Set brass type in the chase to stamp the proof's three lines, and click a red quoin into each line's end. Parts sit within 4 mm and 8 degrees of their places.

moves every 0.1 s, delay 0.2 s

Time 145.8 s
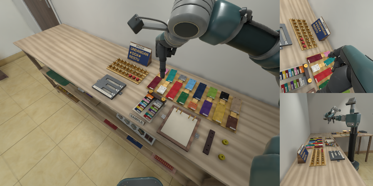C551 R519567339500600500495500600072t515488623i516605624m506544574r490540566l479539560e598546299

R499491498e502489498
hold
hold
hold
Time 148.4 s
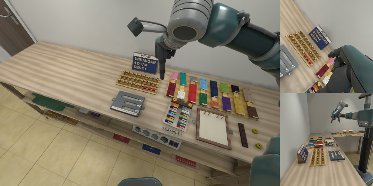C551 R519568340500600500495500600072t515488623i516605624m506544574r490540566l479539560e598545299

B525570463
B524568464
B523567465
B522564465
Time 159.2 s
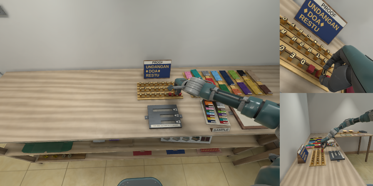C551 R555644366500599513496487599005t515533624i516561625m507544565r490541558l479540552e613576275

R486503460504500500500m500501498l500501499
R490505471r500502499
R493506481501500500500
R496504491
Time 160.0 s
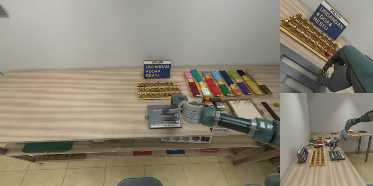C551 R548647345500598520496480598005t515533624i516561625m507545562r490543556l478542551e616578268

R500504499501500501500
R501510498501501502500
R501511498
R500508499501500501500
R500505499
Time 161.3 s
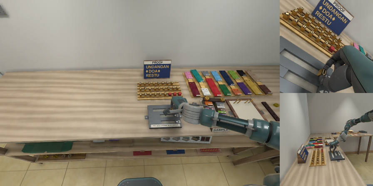C551 R549653345498599514497486599005t515533624i516561625m507545562r490543556l478542551e616579268

hold
hold
Rt502510497
Rt502508498i501493498
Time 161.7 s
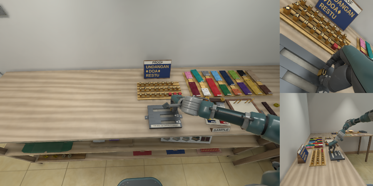C551 R550654346499600502497498600006t515532624i516561625m507545562r490543556l478542551e614578272

Rt500503499i500498499
R499500499t499499500i500501500
Rt499498500i500501500
Rt500498500i500502500
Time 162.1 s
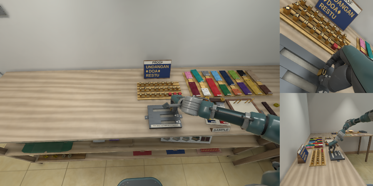C551 R550654346499600502497498600007t515532624i515562625m507545562r490543556l478542551e614578272

R499496499t500498500i500502500
R499492499t500498500
R499488499t500498500i500502500m500499504r500499502l500499501
R499486499t500498500m500498507r500498506l501498505
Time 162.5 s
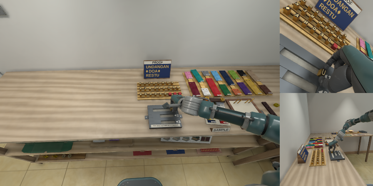C551 R550652346499600502497498600010t515529624i516564625m507545562r490543556l478542551e614578272

R495485503i500502500m500498508r500498504l500499504
R489487507m500500504r500497504l501498504
R479491515m500500502r500498504l501499505e489502520
R472496522m500500502l501499504
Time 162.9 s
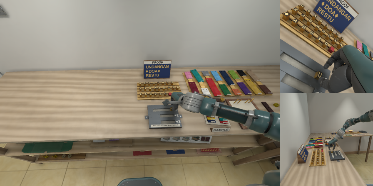C551 R548647348499600502497498600012t515528624i516567625m507543570r490541560l478540555e614577273

R467498527
R465500527499500499500m500500502r500500502l500500501
R465500526m500500502l500500501
R466499526r500501501
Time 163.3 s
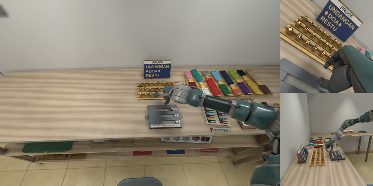C551 R535646358499600501497499600012t515528624i516567625m507543572r490539564l479539559e604581286

R469500524m499501502r500501501
R472500521
R480501515500500499500
R487501509i499500500e487499511
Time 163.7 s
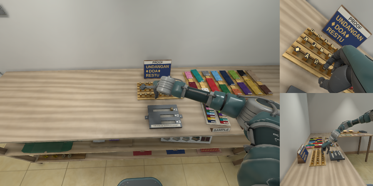C551 R523646367500600501497499600013t515528624i516567625m506543574r490540566l479539560e595584294

R494501503
hold
hold
R499499499
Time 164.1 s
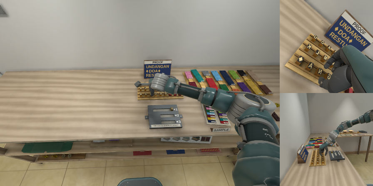C551 R519646371501600500497500600013t515528624i515567625m506543574r490540566l479539560e589584299

hold
R498502502
R498507505500500501500
R498512506
R499514504
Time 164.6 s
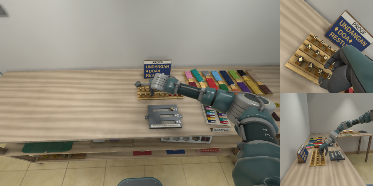C551 R519647372500600501497499600013t515528624i515567625m506543574r490540566l479539560e588585299

R500511501
R499506499
hold
hold
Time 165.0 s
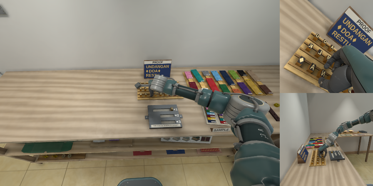C551 R519652373500600500497500600013t515528624i515567625m506543574r490540566l479539560e587587299

hold
Rt500503500i500496500
R500500499
Ri500495500
Rt500503500i501495500
Ri501495500
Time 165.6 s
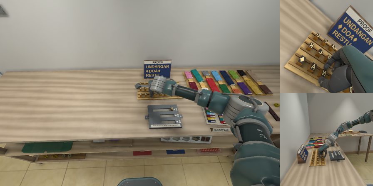C551 R519652373499600501497499600010t515529624i515565625m506543574r490540566l479539560e586587299

R499499499t500503500i500497500
R499496499t500502500i500497499
R499492499t501506498i501493497m500500498r500500498l500500498
R499488499t501510497i502489496m500500497r500500497l501500497
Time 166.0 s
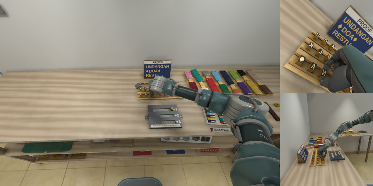C551 R519652373500600500497500600007t515531624i516562626m506543574r490540566l479539560e587587299

R500485498
R504485493501500500500t501511497m500500497r500500497l501501497
R510487487503500500500m500500497r500500497
R521492475505500500500m500500497l501500498
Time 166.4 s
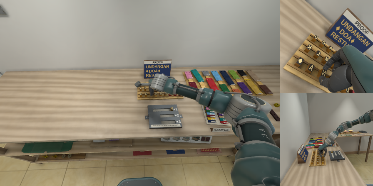C551 R519648373499600500497499600006t515531624i516560625m506544572r490540563l479539557e587586299

R530496465507500501500m500500497r500500497l500500498e537494468
R536498458508500501500e541492460
R536499457508500501500m500500497r500501497l500500498e539491457
R533502460507500500500e534492457
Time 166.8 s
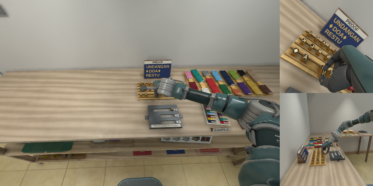C551 R527645364499600507497493600006t515531624i516560625m506544568r490540560l479539555e599584291

R529503466507500500500m500500497l500501498e528490461
R521505475505500501500m500500497r499501498
R513506484503500500500
R505504492501500500500
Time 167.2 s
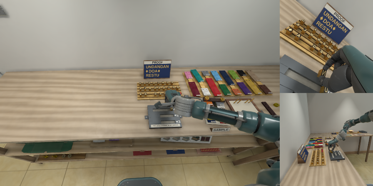C551 R541646349498598519497481598006t515531624i516560625m506544565r490541558l479540552e612580274

Rm500501499r500502499l500501499
hold
hold
hold
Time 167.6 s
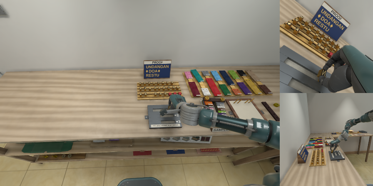C551 R545647345497598521497479598006t515531624i516560625m506545563r490543556l478542551e615579269

R500500499
R500500500
R500500500
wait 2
R499503499498503500500
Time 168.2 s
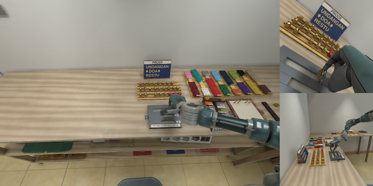C551 R545648345497598521497479598006t515531624i516560625m506545563r490543556l478542551e615579269

R499506500497505500500
R499508500497503499500
R500507500499501499500
R500505499
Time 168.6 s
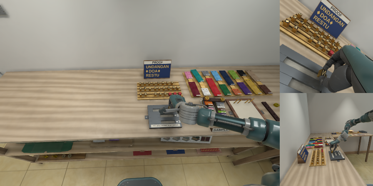C551 R545650345499598518501482598006t515532624i516560625m506545563r490543556l478542551e614580271

R500503498
R500502498
R500502498499500500500
R500502499496500500500
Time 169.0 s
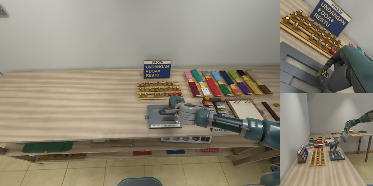C551 R546652345499598518501482598006t515532624i516560625m506545563r490543556l478542551e614581270

R500502502492500500500
R501503504488500499500
R500503505486500499500
R499501503490500500500
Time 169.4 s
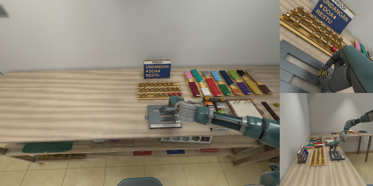C551 R546653346499600507501493600006t516532624i516560625m506545563r490543556l478542551e613580273

hold
R500499499
hold
hold
